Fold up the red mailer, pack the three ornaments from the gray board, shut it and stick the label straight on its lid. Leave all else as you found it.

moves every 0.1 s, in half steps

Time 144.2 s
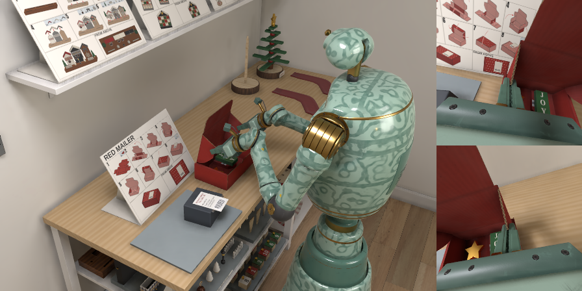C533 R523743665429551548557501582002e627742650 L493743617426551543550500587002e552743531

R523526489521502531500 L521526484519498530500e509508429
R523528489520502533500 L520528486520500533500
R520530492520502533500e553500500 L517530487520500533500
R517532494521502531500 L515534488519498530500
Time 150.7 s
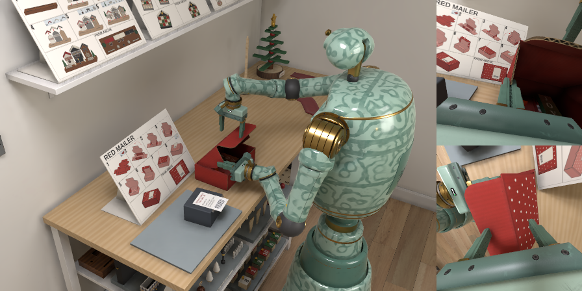C533 R513732635497600502415497553080e577695664 L499754613414508551551499586002e558744514

R499538502
R494536504 L500498500501500498500
R491534507e505530485
R488532509
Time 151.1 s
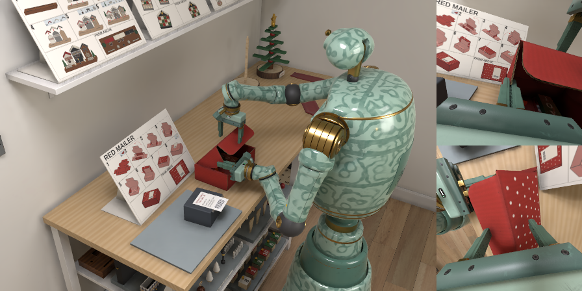C533 R512739636498600502415497553080e578700662 L499754613414508551551499586002e558744514

R485530512
R483524511
R485518512501500503494
R492510505505500508500
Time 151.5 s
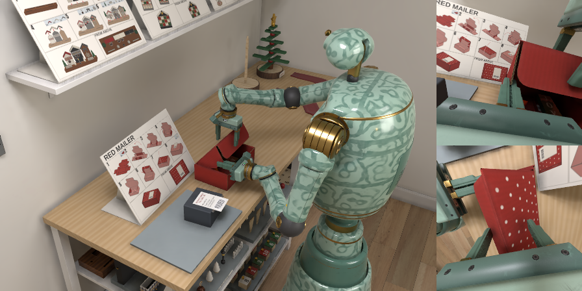C533 R508744638497600502415497553074e577703659 L499754613414509550550499586002e558744515

R500506500508500513485
R502504501510500519500
R499504504513502522490
R494504506516502525487
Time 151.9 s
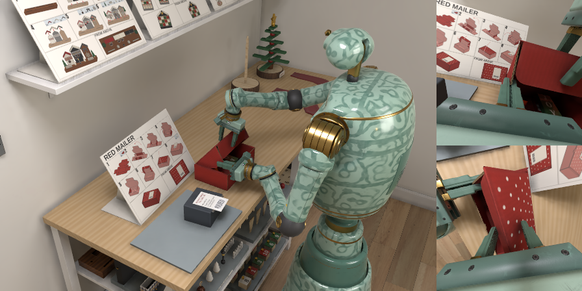C533 R508744638484598510417481553047e581706661 L499754613414509550551499586002e558744515

R492504505515500524500 L503500499
R492502504509500516500
hold
hold
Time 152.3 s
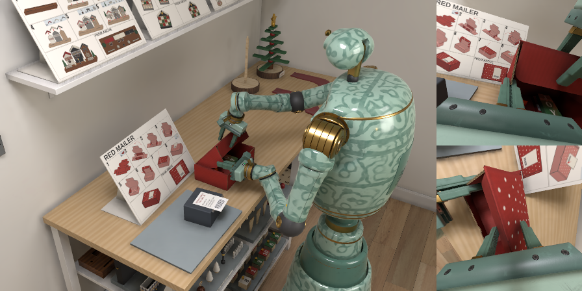C533 R507745638475596515419470551047e583709662 L499754613414509550550499586002e558744515

R499500502500500500492
hold
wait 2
L503500499503500499514
hold
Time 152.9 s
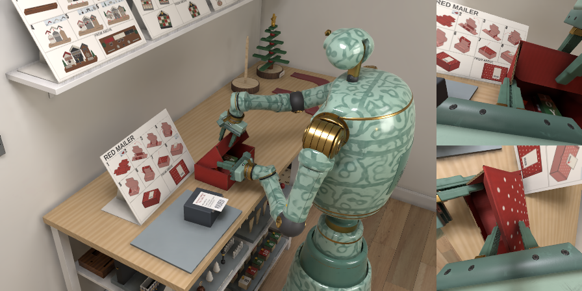C533 R507745638475596515419471551040e583709662 L499754613414509550550499586004e558744515

hold
L500498500500502500500
L505498498
L514498490
